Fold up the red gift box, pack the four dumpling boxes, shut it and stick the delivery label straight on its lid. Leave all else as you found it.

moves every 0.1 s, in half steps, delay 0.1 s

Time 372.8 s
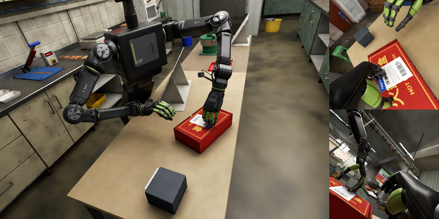C534 R491631429576544452537410477025t515527624i521567625m504566625r487567622l473569609e380609424 L539641434509598520562479576057t515490624i521418625m504418625r488417621l473415610e565551504

hold
hold
R502500503
R504500502
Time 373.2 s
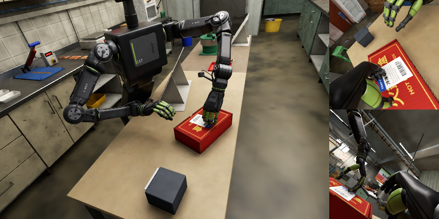C534 R491631429576544452537410477025t515527624i521567625m504566625r487567622l473569609e380609424 L539641434509598520562479576057t515490624i521417625m504417625r488417621l473415610e565551504

hold
Lm500493503
hold
Lm500492503
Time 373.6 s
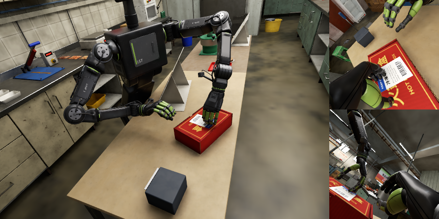C534 R491631429576544452537410477025t515527624i521567625m504566625r487567622l473569609e381610424 L539641434509598520562479576057t515490624i521417625m504417625r488417621l473415610e565551504

L505512506504502499500
L505512506504506499500m499492502
L505512506504508499500
L505512506504510499500
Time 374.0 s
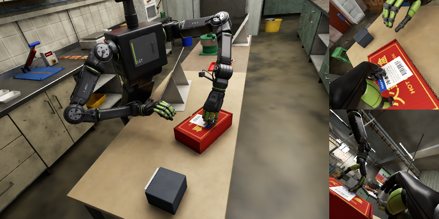C534 R491631429576544452537410477025t515527624i521567625m504566625r487567622l473569609e381610424 L540641434509598519564479574057t515490624i521417625m504418626r488417621l473415610e565552504

L505512506504508499500
L504512505m499492502
hold
hold
R510502507505494514500t500488500i500512500m500513500r500511500l500513500 Lm499491502
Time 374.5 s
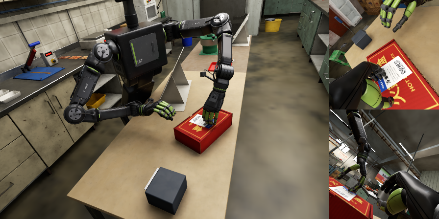C534 R491631429576544452537410477025t515527624i521567625m504566625r487567622l473569609e381610424 L540641434510598519567480571057t515490624i521417625m504418626r488417621l473415610e565553504

R520504513512490529500t500476500i500524500m500523500r501520500l499523499
R522504516513488533500
R521506517513486533500m500513500r500514500l500511498 L502510506m498491501
R522506516514486535500l500504499
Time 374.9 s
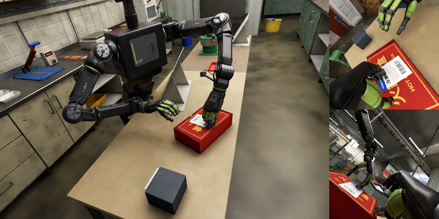C534 R494633431570559460552419474064t515508624i521587626m504586626r488584622l472589609e381607422 L540641434510598519567480571057t515490624i521417625m504417626r488417621l473415610e565553504

R522504516515486533500l501501500e530476467
R522504519514486532500e538472464 L504508505
R522506516513486533500 Lm499491502
R522508516514486535500 L502508503503500498500
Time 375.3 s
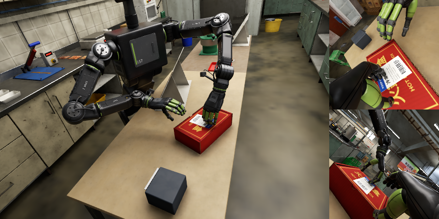C534 R498635435559576472571435473073t515503624i521590625m504591626r487591622l472593608e387603416 L540641434510598519567479571058t515490624i521417625m504417625r488417621l473415610e565553504

R522508516514488535500l500501500 L502508503
R522508516514488535500 Lm499492502
R522508516515486533500
R522510516513488530500
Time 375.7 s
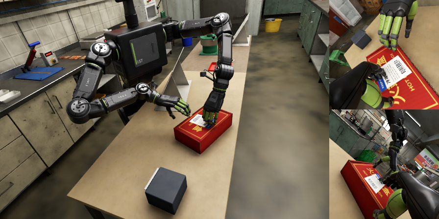C534 R502637438540591485587458475073t515503624i521591625m504591626r487591622l473592608e399596409 L540641434510598520567479571058t515490624i521417625m504416625r488417621l473415610e565553503

R522514516509492526500 L501506504
R522518516505496514500
R521520514502498503500
R514522512 L501506504m499493502
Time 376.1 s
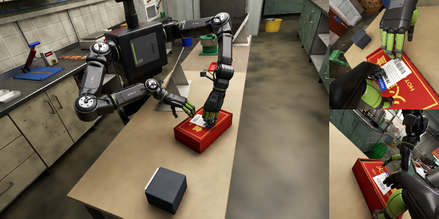C534 R507641442521598495596479480073t515503624i521591625m504591626r487591622l473592608e410593406 L540641434510598520567479571058t515490624i521417625m504416625r488417621l473415610e565553504

R510518507e515508503
R505512504
R503508500
hold
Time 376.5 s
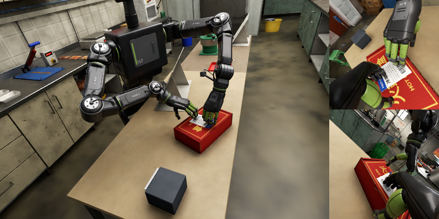C534 R510645444521598496596479480073t515503624i521591625m504591626r487591622l473592608e413595407 L540641434510598520567479571058t515490624i521417625m504416625r488417621l473415610e565553504

L502506503m500494502
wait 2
Lm499495502
hold
R498498501
hold
R498498501 Lm499495501
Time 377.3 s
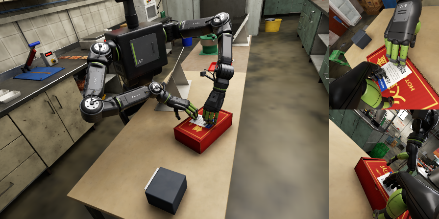C534 R509646444521598496596479480073t515503624i521590625m504591626r487591622l473592608e413595407 L540640434510598520567479571058t515490624i521417625m504416626r488417621l473415610e565553504

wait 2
R500502500 Lm498496501
R500504500 L501506504
R501502504
R502500506
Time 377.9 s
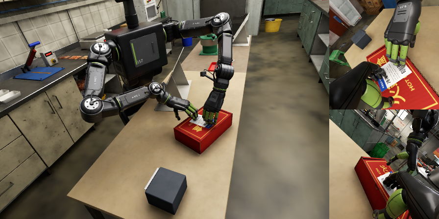C534 R509647443521598496596479480073t515503624i521590625m504591626r487591622l473592608e413595407 L540641434510598520567479571058t515490624i521417625m504416626r488417621l473415610e565553504

R504498505 Lm499496501
hold
Lm499497500
hold
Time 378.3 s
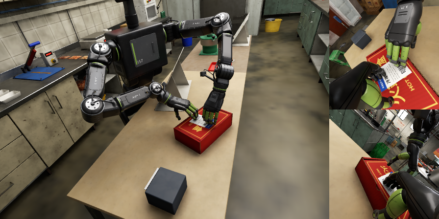C534 R510647444521598496596479480073t515503624i521591625m504591626r487591622l473592608e413596407 L540641434510597520567479571058t515490624i521417625m504416626r488417621l473415610e565553504

R498500501
R498504501 Lm500497501
R500506503
R501506502 Lm500498501
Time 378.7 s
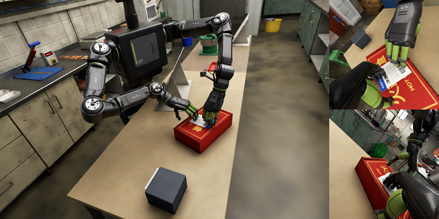C534 R510647444521598496596479480073t515503624i521591625m504591626r487591622l473592608e413596407 L540641434510597520567478571058t515490624i521417625m504416625r488417621l473415610e565553503

R502506503
R504504505
R502504506m500501500
hold
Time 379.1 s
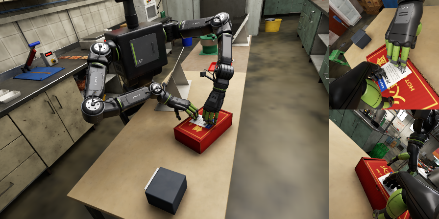C534 R510647444522597495595478480073t515503624i521590625m504590625r487591622l473592608e414597408 L540641434510597520567478571058t515490624i521417625m504416625r488417621l473415610e565553503

R501504504 Lm499498502
hold
Lm499499502
Rm501501501
R502504503 Lm500498501
R505504506
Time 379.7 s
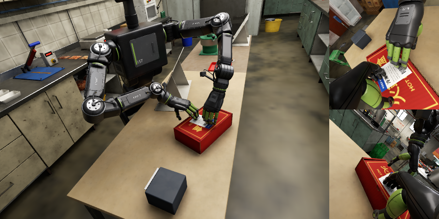C534 R511647445522598495595478480073t515503624i521590625m504591625r487591622l473592608e414597408 L540641434510597520567479571058t515490624i521417625m504417626r488417621l473415610e565553503

R506504508
R506504508m501501501
hold
R501504504
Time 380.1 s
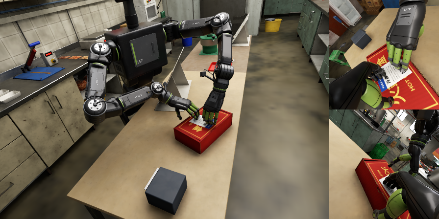C534 R512647445522597495595478480073t515503624i521591625m504591625r487591622l473592608e415597408 L540641434510597520567479571058t515490624i521417625m504417626r488417621l473415610e565553503

Rm501500501
Lm499498500
R501504504
R504504512
R507504522
R509506526 Lm500499501
R511506524
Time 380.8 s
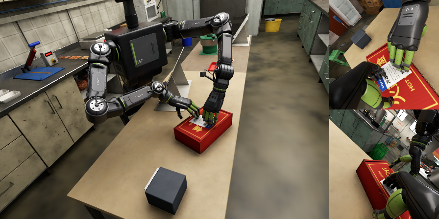C534 R512647447522597495595478480074t515503624i521591625m504592625r487591622l473592608e417598409 L540641434510597520567478571058t515490624i521417625m504417625r488417621l473415610e565553503

R515504506
R521504491
R524504482m500500501
R520506477e512484493
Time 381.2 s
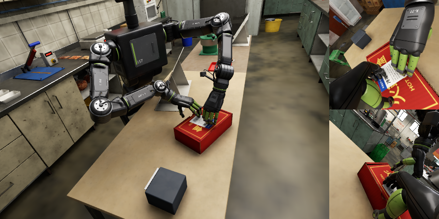C534 R516647449522597495595478480072t515503624i521591625m505589625r487591622l473592608e420599409 L540641434510597520567478571058t515490624i521417625m504416625r488417621l473415610e565553503

R501506472m499502501 Lm500500501
R481506469
R469506466
R467506467m498498501
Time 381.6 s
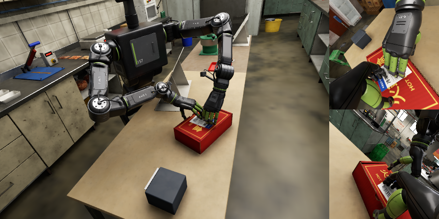C534 R517647444522597495595477481074t515503624i521590625m505592625r487591622l473592608e419596408 L540641434510597520567479571058t515490624i521417625m504416625r488417621l473415610e565553503

R466504468m498496501
R465504471m498494500 Lm499500501
R470504490m499493500
R474506509m499493500
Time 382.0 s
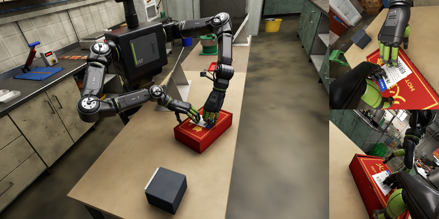C534 R510647437522597495595477481075t515503624i521590625m504595626r487591622l473592608e410594406 L540641434510597520567479571058t515490624i521417625m504417625r488417621l473415610e565553503

R476506521m500493500
R478506524m500492500
R491504524m501492500
R505504524m501492500e523504500
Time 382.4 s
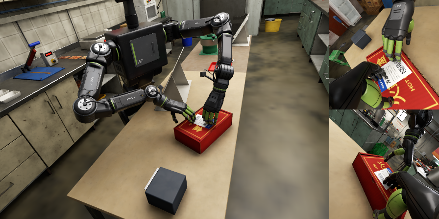C534 R505647440522597495595477480074t515503624i521590625m502593625r487591622l473592608e406595407 L540641434510597520567478571058t515490624i521417625m504417625r488417621l473415610e565553503

R517504525m502493500 Lm500500501
R518506524 L502506506
R511506517m502498501 L495506514
Rm502500501 L485506524
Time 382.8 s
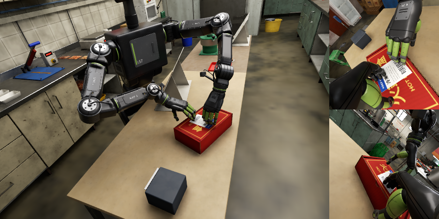C534 R508647444522597495595477480071t515503624i521590625m503586625r487591622l473592608e411597407 L540641433510597520567479571057t515490624i521417625m504417625r488417621l473415610e565553503

Rm502502501 L480504530
Rm502503501 L482504529m501497501
R499506506m501504501 L497504530
Rm501504501 L513504530m501496501
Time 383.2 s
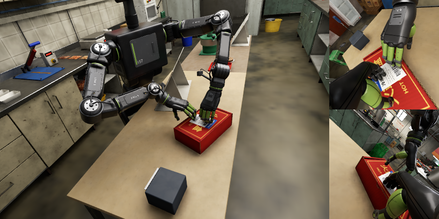C534 R508647444522597495595477480071t515503624i521591625m504586625r487591622l473592608e411597408 L537641437511597520567478571057t515490624i521417625m503419625r488417621l473415610e566550505

Rm501505501 L523504530
Rm501505502 L526504528
L530504510
Rm500504501 L532504489
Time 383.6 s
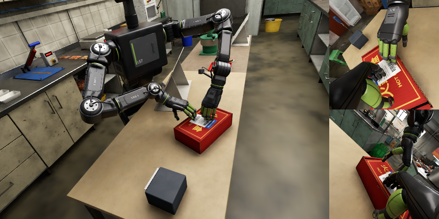C534 R508647445522597495595478480072t515503624i521591625m505589625r487591622l473592608e411597408 L540641443510598519567479571059t515490624i521417625m504415625r488417621l473415610e569550510

L532504476m499500501
L528504474
Rm500502501 L507504472
L483504471
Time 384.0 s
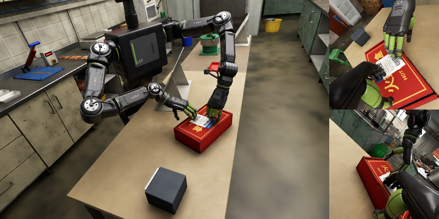C534 R508647445522597495595478480073t515503624i521591625m505592625r487591622l473592608e411597408 L546641438510597520567478571057t515490624i521417625m505419625r488417621l473415610e568553508

Rm500502501 L471502469m499494501
Rm500502501 L466502468m499492502
L466502468i500500501m499491502
Rm499501500 L467502473m500490501
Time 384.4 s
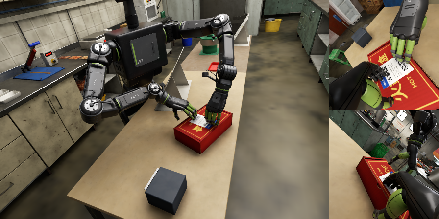C534 R508647445522597495595478480073t515503624i521590625m504591626r487591622l473592608e411597408 L542641432511597521567478571055t515490624i521417625m504422625r488417621l473415610e564554502

L468504494m500489501
L469506519
L469504531m500491501
L471504535
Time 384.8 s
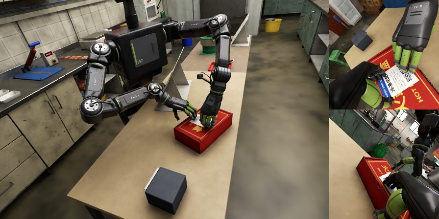C534 R508647445522597496595478480074t515503624i521591625m504592625r487591622l473592608e412597408 L535641429511597520567478571057t515490624i521418626m503417625r488417621l473415610e562553499

Rm500500501 L491504532m501494502
L512504529m502495502
L523506527m502498501
L526508528m502503501
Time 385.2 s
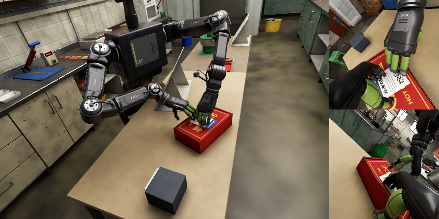C534 R508647445522597496595478480074t515503624i521591625m504592625r487591622l473592608e411597408 L533640434511598519567479571061t515490624i521417626m503409626r488417621l473415610e564550502

Rm500499501 L519508521m500506501
Rm500498501 Lm500507501
L503508508m499507500
Lm499507500
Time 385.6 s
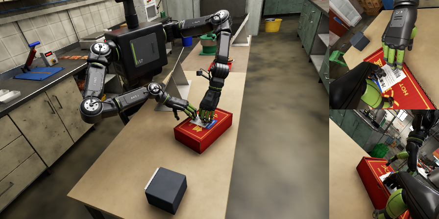C534 R508647445522597495595478480073t515503624i521591625m504592626r487591622l473592608e411597408 L536640437510598519567479571060t515490624i521417626m505411626r488417621l473415610e566550505

R500504500t500495500i500506500m499504500r500506499l499506498 L503504508t500507500i500492500m499498500r500492500l500493498
R498494501t500486499i500513500m499515500r500513500l499512494 L502492506t500519500i500481500m499483501r500480500l499484494
R497480500t500486499m499518499 L503478508t500521499i500478498m500476499r500478500l500484494
R494466495i500507499r500508500l500508496 L508462511t500515498m500476498l500488495
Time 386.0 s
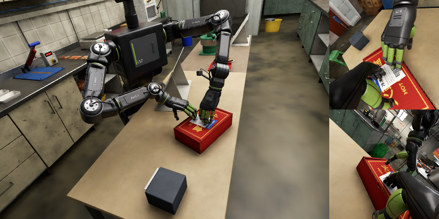C534 R508647445521598496596478480085t515497624i521597626m504596626r487597622l472597606e412597408 L537640438511597520567478571072t515497625i521408627m504412626r488408622l472408608e566550505

R486458488i500503499m500503499r500505499l500502499 L515450519m500488498l500494497
R472452473l500501500 L526442531m500498500
R461448462m501498500 L539438541m500503501
R455450454500502500500e436442489 L548438546500502500500
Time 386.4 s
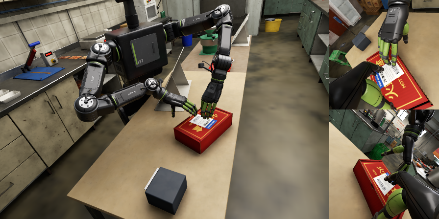C534 R505639441521598496596479480096t515488623i521605624m503608625r487606621l472604602e408591405 L540631441511597521567478571096t515512623i521395624m504390624r488393622l472396602e568544511

R453454448500504500500 L550442550502506499500
R448464442500510500500 L554450557503510500500m500501500
R443472438500516500500 L558460566501516502500
R440478435501520502500 L561464569500520500500
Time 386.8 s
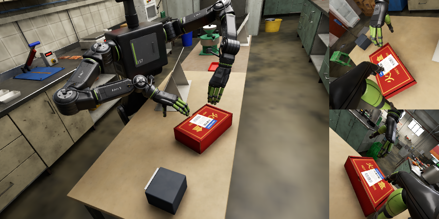C534 R495629430521598495595478476096t515488623i521606624m504607625r487607621l472603603e392580404 L551619452512597520570477568096t515512623i521395624m504393625r488393622l472395602e572539525

R441480437501520502500 L563466570502520499500
R442480434498520501500 L563466570502520499500
R445482438498518501500 L559468563502518499500
R465488461500512500500 L536480540502512499500
